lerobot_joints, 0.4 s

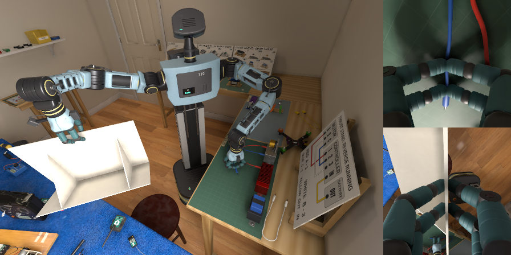R joints 150 63 -141 63 -74 115 -10, 405 -550 391, -17 0 -99, -99 0 17, 0, tips 19 -6 130, 19 6 130, -19 6 130, -19 -6 130. L joints 84 27 -118 93 82 -60 -27, 440 98 -7, 0 0 -100, 12 99 0, 0, tips 19 5 110, 19 -7 110, -19 -7 110, -19 6 110. Torso joints 721. Base. Camera 1009 -254 800, -76 18 -62, 29 96 -8
{"right_j1.pos": 150.3, "right_j2.pos": 63.2, "right_j3.pos": -140.9, "right_j4.pos": 62.6, "right_j5.pos": -73.9, "right_j6.pos": 115.4, "right_j7.pos": -10.0, "right_grip.pos": 0, "right_thumb_x.pos": 18.6, "right_thumb_y.pos": -6.1, "right_thumb_z.pos": 130.0, "right_index_x.pos": 18.6, "right_index_y.pos": 5.8, "right_index_z.pos": 129.9, "right_middle_x.pos": -18.6, "right_middle_y.pos": 5.8, "right_middle_z.pos": 129.8, "right_ring_x.pos": -18.6, "right_ring_y.pos": -5.9, "right_ring_z.pos": 129.8, "left_j1.pos": 83.9, "left_j2.pos": 26.7, "left_j3.pos": -117.5, "left_j4.pos": 93.5, "left_j5.pos": 81.7, "left_j6.pos": -60.1, "left_j7.pos": -26.6, "left_grip.pos": 0, "left_thumb_x.pos": 18.6, "left_thumb_y.pos": 5.2, "left_thumb_z.pos": 109.8, "left_index_x.pos": 18.6, "left_index_y.pos": -6.8, "left_index_z.pos": 109.8, "left_middle_x.pos": -18.6, "left_middle_y.pos": -6.9, "left_middle_z.pos": 109.6, "left_ring_x.pos": -18.6, "left_ring_y.pos": 6.1, "left_ring_z.pos": 109.7, "t1.pos": 720.6, "forward.pos": 0.0, "left.pos": 0.0, "turn_left.pos": 0.0}

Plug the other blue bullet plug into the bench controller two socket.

{"right_j1.pos": 150.5, "right_j2.pos": 63.3, "right_j3.pos": -140.9, "right_j4.pos": 62.6, "right_j5.pos": -74.0, "right_j6.pos": 115.5, "right_j7.pos": -10.0, "right_grip.pos": 0, "right_thumb_x.pos": 18.6, "right_thumb_y.pos": 20.4, "right_thumb_z.pos": 113.7, "right_index_x.pos": 18.6, "right_index_y.pos": -33.7, "right_index_z.pos": 91.0, "right_middle_x.pos": -18.6, "right_middle_y.pos": -34.7, "right_middle_z.pos": 87.1, "right_ring_x.pos": -18.6, "right_ring_y.pos": 33.6, "right_ring_z.pos": 92.1, "left_j1.pos": 86.3, "left_j2.pos": 28.6, "left_j3.pos": -115.3, "left_j4.pos": 96.8, "left_j5.pos": 81.8, "left_j6.pos": -63.5, "left_j7.pos": -10.6, "left_grip.pos": 0, "left_thumb_x.pos": 18.6, "left_thumb_y.pos": 1.2, "left_thumb_z.pos": 106.9, "left_index_x.pos": 18.6, "left_index_y.pos": -0.9, "left_index_z.pos": 105.9, "left_middle_x.pos": -18.6, "left_middle_y.pos": -0.8, "left_middle_z.pos": 105.6, "left_ring_x.pos": -18.6, "left_ring_y.pos": 1.2, "left_ring_z.pos": 105.8, "t1.pos": 720.7, "forward.pos": 0.0, "left.pos": 0.0, "turn_left.pos": 0.0}
